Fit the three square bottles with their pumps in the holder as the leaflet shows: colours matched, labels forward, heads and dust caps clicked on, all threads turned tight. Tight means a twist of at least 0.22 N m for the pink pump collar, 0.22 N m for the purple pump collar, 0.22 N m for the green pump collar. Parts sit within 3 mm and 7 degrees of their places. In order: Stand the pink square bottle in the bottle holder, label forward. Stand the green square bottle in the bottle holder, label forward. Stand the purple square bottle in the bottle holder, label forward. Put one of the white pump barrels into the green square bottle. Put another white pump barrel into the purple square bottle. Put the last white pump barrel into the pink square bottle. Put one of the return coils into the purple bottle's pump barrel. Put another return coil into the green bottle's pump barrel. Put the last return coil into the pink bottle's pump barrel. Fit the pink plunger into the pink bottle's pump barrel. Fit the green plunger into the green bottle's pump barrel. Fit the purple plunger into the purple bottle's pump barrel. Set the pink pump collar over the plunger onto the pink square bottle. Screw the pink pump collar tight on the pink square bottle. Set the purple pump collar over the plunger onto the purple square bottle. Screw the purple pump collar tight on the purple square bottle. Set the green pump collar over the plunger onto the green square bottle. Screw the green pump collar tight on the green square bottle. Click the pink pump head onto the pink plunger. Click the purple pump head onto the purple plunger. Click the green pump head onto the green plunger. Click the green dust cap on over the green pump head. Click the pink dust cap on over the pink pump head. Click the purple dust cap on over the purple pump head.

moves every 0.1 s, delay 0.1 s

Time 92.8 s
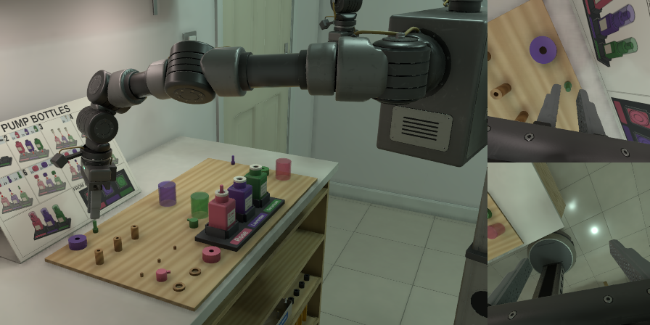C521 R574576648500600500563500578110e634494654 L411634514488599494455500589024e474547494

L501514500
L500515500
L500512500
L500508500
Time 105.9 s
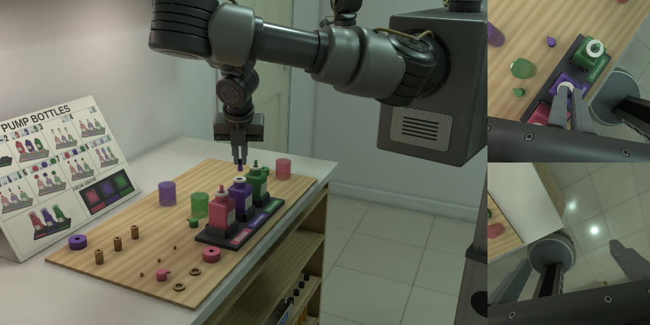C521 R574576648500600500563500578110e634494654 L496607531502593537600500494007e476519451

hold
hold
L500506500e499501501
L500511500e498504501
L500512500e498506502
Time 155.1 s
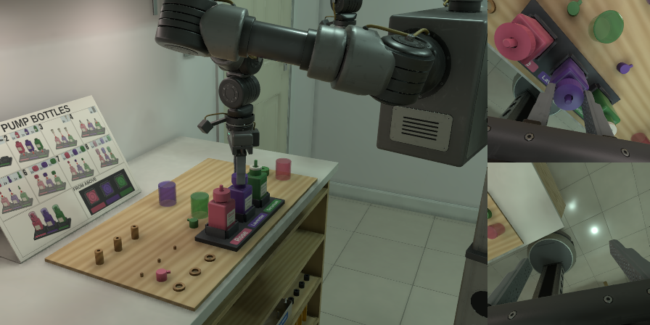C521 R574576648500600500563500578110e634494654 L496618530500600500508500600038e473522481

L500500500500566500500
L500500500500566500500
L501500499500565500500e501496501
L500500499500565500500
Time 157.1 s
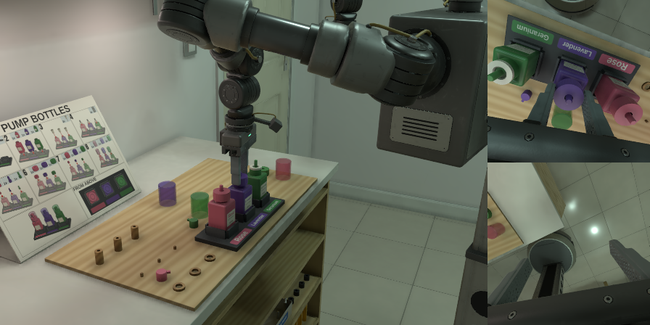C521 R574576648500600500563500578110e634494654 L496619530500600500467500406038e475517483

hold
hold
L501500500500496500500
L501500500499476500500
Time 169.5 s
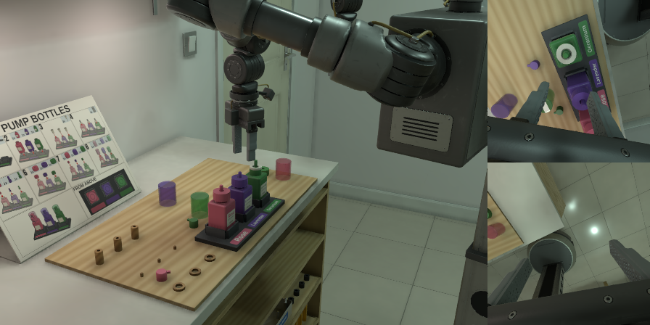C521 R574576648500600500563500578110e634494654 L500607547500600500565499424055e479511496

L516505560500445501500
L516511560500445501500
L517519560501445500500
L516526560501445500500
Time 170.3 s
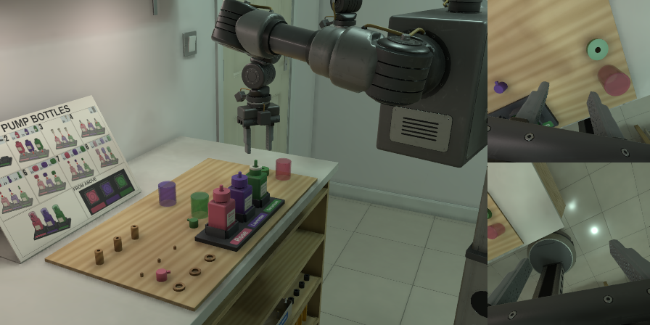C521 R574576648500600500563500578110e634494654 L510624594501600499583500556055e500533538

L509534538501464501500
L506528527501475501500
L502519514501486501500
L500512506
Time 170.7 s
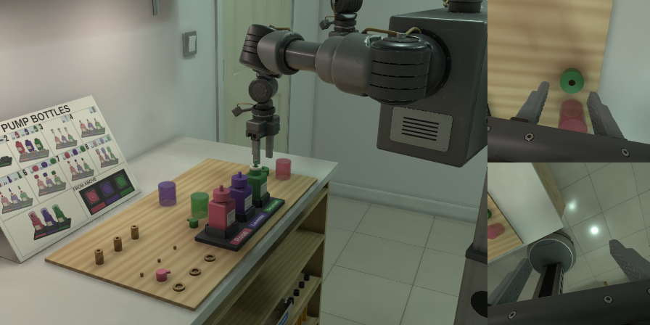C521 R574576648500600500563500578110e634494654 L513635606501600500556500583055e512545549

L498506501
hold
hold
hold
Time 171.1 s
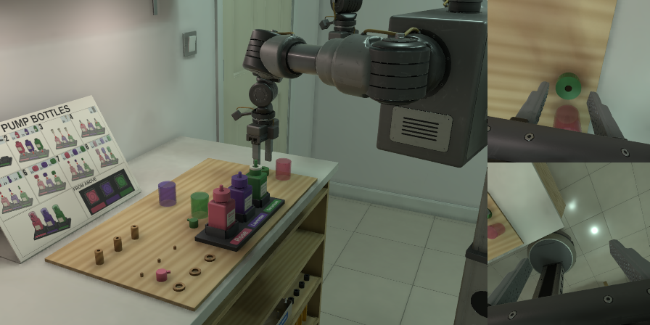C521 R574576648500600500563500578110e634494654 L512637606500600500555500583055e512546549

L500501500500490500500
L500502499500481500500
L501503499500474500500
L500504499500476500500e501502502
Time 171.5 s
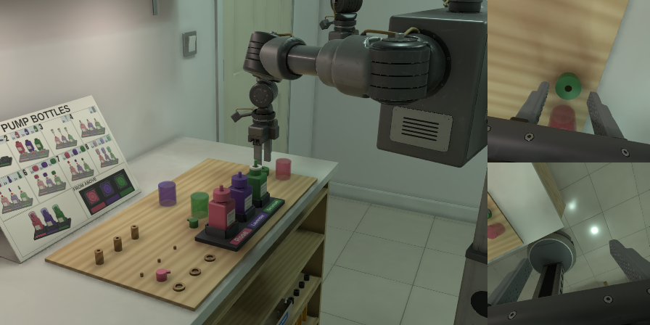C521 R574576648500600500563500578110e634494654 L513638606500600500538500593055e512548549

L500510500500483500500e504503504
L500516500e505507504
L501517500
L500510500500501500473
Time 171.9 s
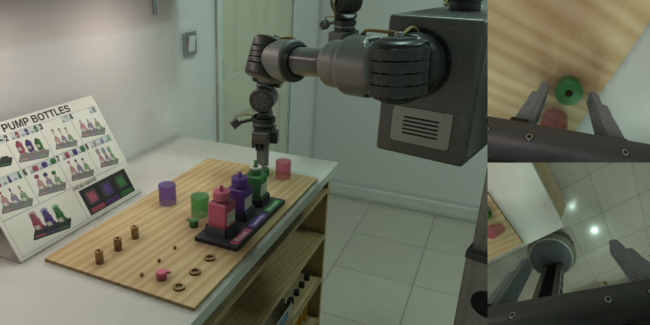C521 R574576648500600500563500578110e634494654 L513643606500600500523500597055e514550550

hold
hold
hold
hold
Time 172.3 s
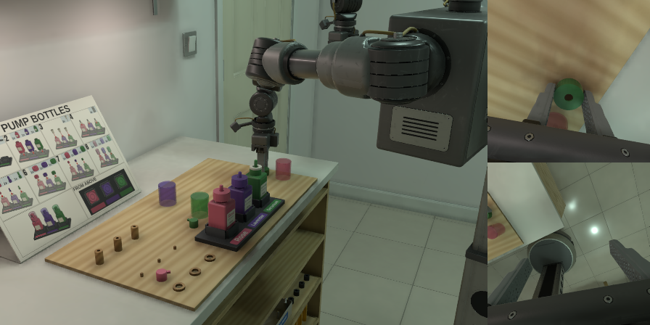C521 R574576648500600500563500578110e634494654 L513644606500600500524500597038e514551550

hold
L500500500
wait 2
L500497500
L500494500
L500489500500499500500
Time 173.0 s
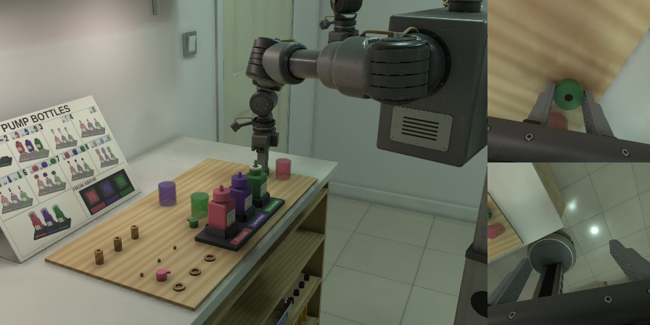C521 R574576648500600500563500578110e634494654 L513643606500600500524500597038e514550550

L500484498500498500500
L498477490500490500500
L497471480500480500500e472474483
L493466465500466500500e461460472
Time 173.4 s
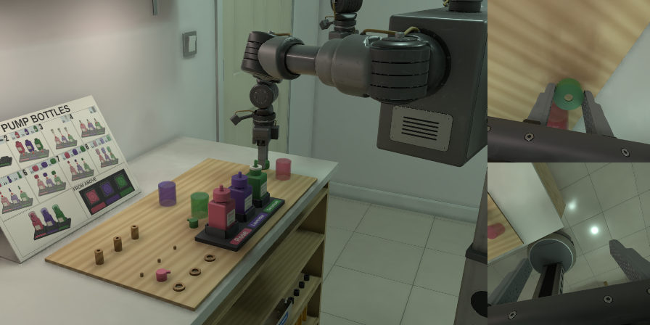C521 R574576648500600500563500578110e634494654 L512635603500600500511500599038e508544546

L492462452499454499500e457454463
L491461444499446499500e458456457
L491461441499443499500e462462454
L491463441499442499500e467462452
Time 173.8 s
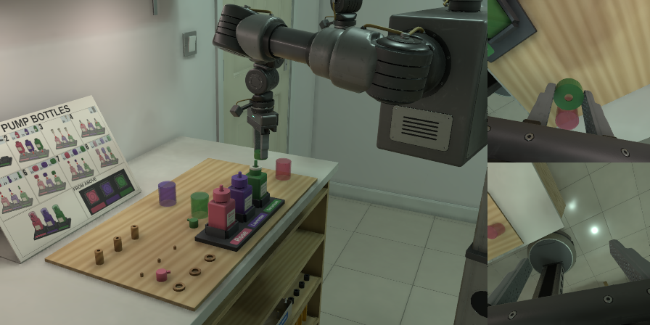C521 R574576648500600500563500578110e634494654 L510620584499600501448499585038e492528530

L491467441499442499500e472465451
L491472441499441499500e477469452
L491478442499443499500e479478452
L493487451499452499500e482489459
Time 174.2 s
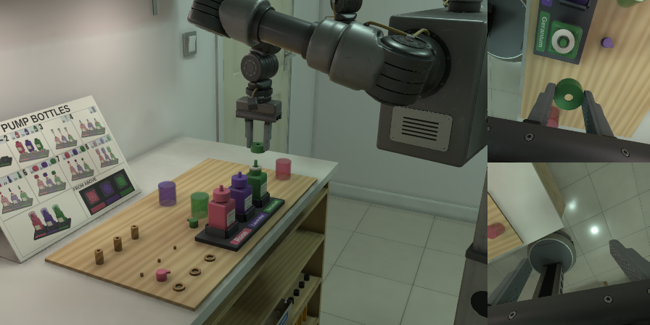C521 R574576648500600500563500578110e634494654 L507609561499600501403499525038e483516510

L494495462499463499500e486498468
L496501477499477499500
L499503490499489500500
hold
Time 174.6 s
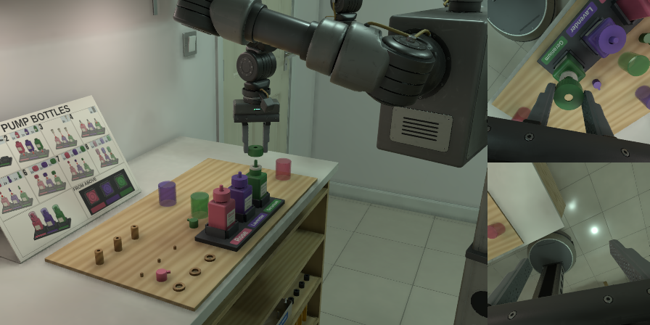C521 R574576648500600500563500578110e634494654 L506608551500600500401500489038e479516501

L501501500
hold
hold
hold
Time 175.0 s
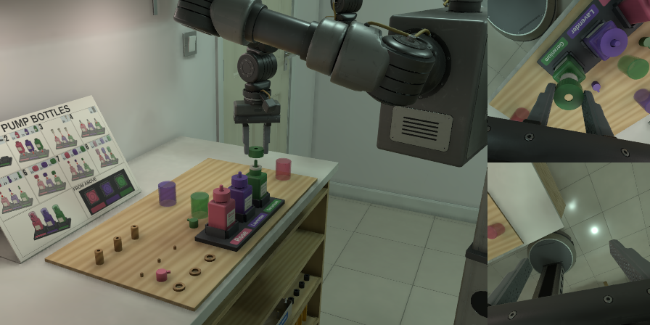C521 R574576648500600500563500578110e634494654 L506608551500600500401500489038e480516501

L500506500
L500511500
L500515500
L500514500
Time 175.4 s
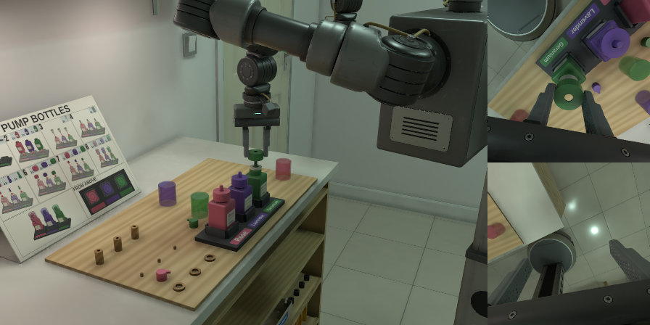C521 R574576648500600500563500578110e634494654 L506612551500600500401500489038e479518502

L500512499
L500509499
L500509500
L500508500
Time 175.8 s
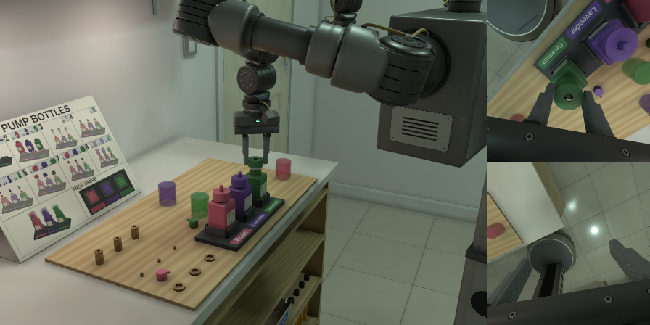C521 R574576648500600500563500578110e634494654 L506616551500600500401500489038e479522503

L500505500
L500502500
hold
hold
L500500500500524500500
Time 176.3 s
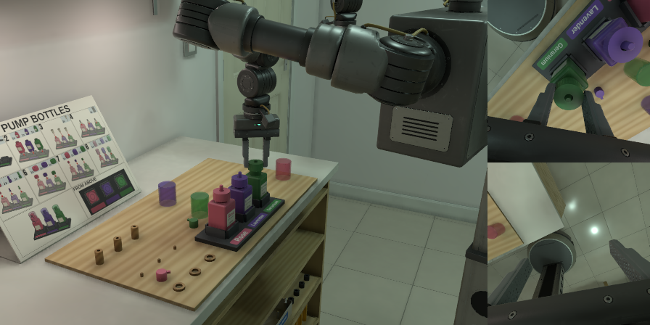C521 R574576648500600500563500578110e634494654 L506617551500600500401500489038e478523503

L500500500500548500500e501494500
L500501500500564500500
L500501500500564500500e503493503
L500500500500565500500
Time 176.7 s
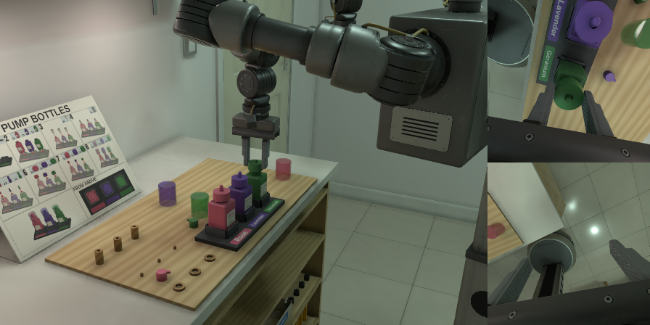C521 R574576648500600500563500578110e634494654 L506617551500600500418500557038e479521503

L500501500500565500500e503493503
L500500500500566500500
L500500500500566500500
L500500500500565500500e503492502
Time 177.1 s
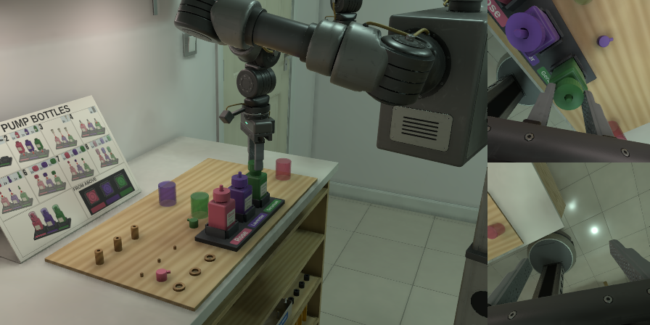C521 R574576648500600500563500578110e634494654 L506617551500600500491500600038e480518504

L500500500500565500500
L500500500500564500500
L500500500500565500500e503494503
L500500500500565500500
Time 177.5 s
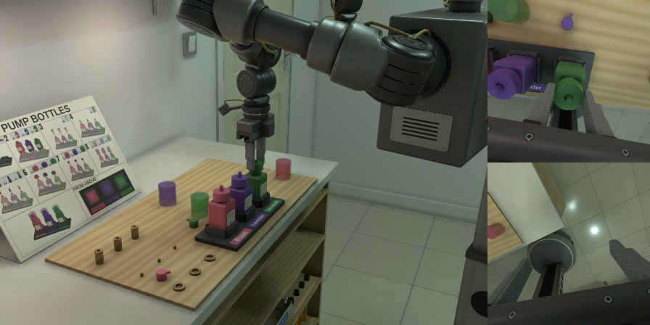C521 R574576648500600500563500578110e634494654 L506617551500600500570500572038e481516505

L500500499500565500500e503492502
L500500499500565500500
L500500500500565500500e504492503
L500501500500564500500
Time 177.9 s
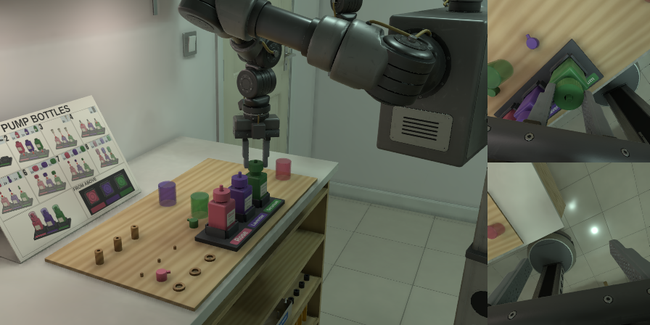C521 R574576648500600500563500578110e634494654 L506618551500600500600500493038e482513506

L500500499500565500500e504492503
L500500499500565500500
L500501500500565499500e500500500
L500501500500565500500
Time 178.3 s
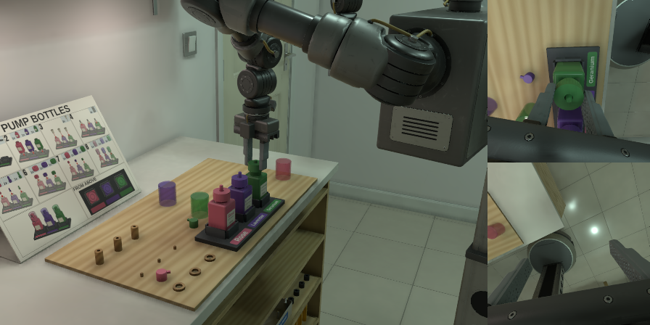C521 R574576648500600500563500578110e634494654 L506618551500600500559500420038e483511507

L500500499500565500500
L500500499500565500500
L500500500500562500500
L500500500500545500500
